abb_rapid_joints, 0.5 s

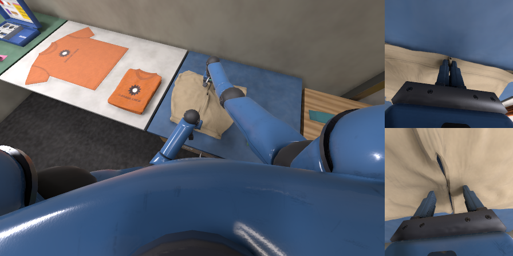R joints -3 50 31 -4 -74 28, 718 -202 828, 13 -6 -99, 42 91 0, 66. L joints -41 5 102 -3 -94 15, 414 -56 817, 20 -10 -97, 43 90 0, 8. Torso joints 674. Base. Head -6 67. Camera 87 -6 1575, 39 -4 -92, -11 -99 0
T_ROB_R: MoveAbsJ [-2.6,50.2,31.1,-4.1,-74.0,28.4], vmax, fine, tool0;
T_ROB_R: g_MoveTo 65.9;
T_ROB_L: MoveAbsJ [-40.8,4.7,101.8,-3.3,-93.9,15.0], vmax, fine, tool0;
T_ROB_L: g_MoveTo 8.3;
Set_torso [673.7];
Set_base [0.0,0.0,0.0];
Set_head [-6.1,67.2];

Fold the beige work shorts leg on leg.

T_ROB_R: MoveAbsJ [-2.6,51.1,28.2,-3.8,-72.4,28.8], vmax, fine, tool0;
T_ROB_L: MoveAbsJ [-40.8,4.7,101.3,-3.2,-93.5,15.0], vmax, fine, tool0;
T_ROB_L: g_MoveTo 6.7;
Set_base [0.0,0.1,0.0];
